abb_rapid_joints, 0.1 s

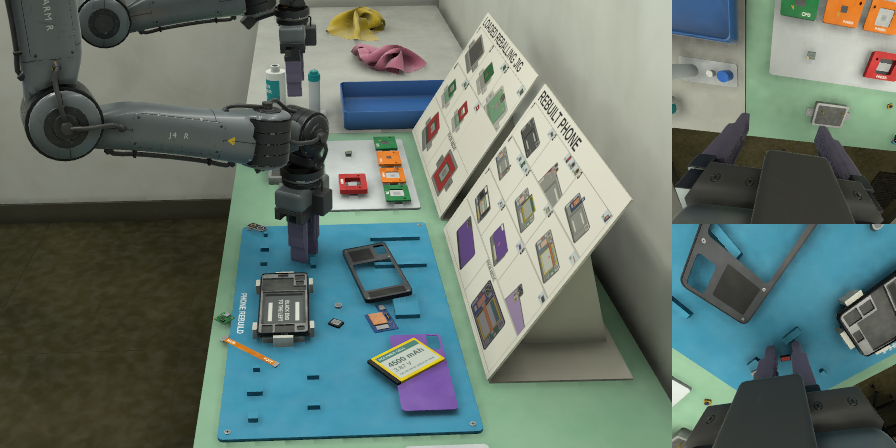R joints -6 7 -21 90 -27 -80 78, 343 -125 14, 0 0 -100, -50 -87 0, 23. L joints -15 -3 14 117 11 -101 -28, 330 335 146, 2 -2 -100, -4 -100 2, 94. Torso joints 609. Base. Camera 358 -1350 706, 3 88 -47, 100 -3 -1
T_ROB_R: MoveAbsJ [-6.2,7.1,-20.6,89.9,-27.1,-80.4,77.9], vmax, fine, tool0;
T_ROB_R: g_MoveTo 23.2;
T_ROB_L: MoveAbsJ [-15.0,-3.2,14.2,117.1,11.1,-100.9,-27.8], vmax, fine, tool0;
T_ROB_L: g_MoveTo 94.0;
Set_torso [608.9];
Set_base [0.0,0.0,0.0];

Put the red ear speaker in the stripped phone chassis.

T_ROB_R: MoveAbsJ [-6.2,7.2,-20.7,89.8,-27.0,-80.3,77.9], vmax, fine, tool0;
T_ROB_R: g_MoveTo 19.2;
Set_base [-0.1,0.1,0.0];
